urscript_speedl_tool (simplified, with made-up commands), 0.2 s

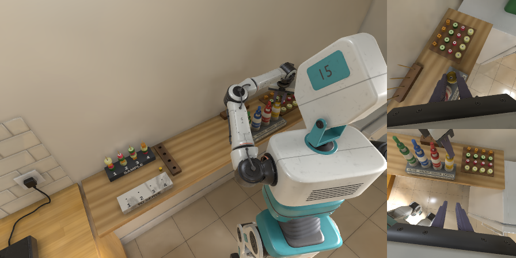R 598 732 797, -19 93 32, 85 0 53, 27. L 439 787 982, 15 93 35, 92 -1 -38, 28. Base. Camera 921, -3 71 70, 100 4 0

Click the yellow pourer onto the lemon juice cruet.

right: speedl(in_tool([0.000, 0.000, 0.000, 0.00, 0.00, 0.00]), a=5)
right: rq_move(202)
left: speedl(in_tool([0.007, 0.005, -0.021, 0.01, 0.02, 0.00]), a=5)
left: rq_move(255)
set_base([0.000, 0.000, 0.00])
